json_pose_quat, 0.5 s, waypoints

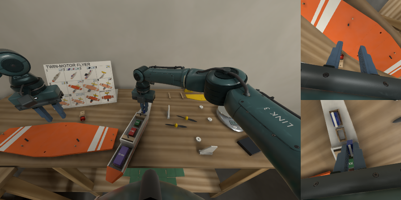R 543 32 98, 0 -2 -100, -32 -95 2, 11. L 392 366 198, 1 0 -100, -40 92 -1, 34. Base. Head 0 38. Camera 116 0 495, 79 0 -62, 0 -100 0
{"right": {"position": [0.543, 0.032, 0.098], "rotation": [0.011, 0.987, -0.161, 0.000], "gripper": 0.011}, "left": {"position": [0.392, 0.366, 0.198], "rotation": [0.006, -0.205, 0.979, -0.002], "gripper": 0.034}, "base": [0.000, 0.000, 0.000], "head": [0.000, 0.663]}

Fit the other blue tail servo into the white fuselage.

{"right": {"position": [0.567, 0.041, 0.092], "rotation": [0.010, 0.987, -0.163, 0.000], "gripper": 0.008}, "left": {"position": [0.392, 0.367, 0.198]}, "head": [-0.003, 0.661]}
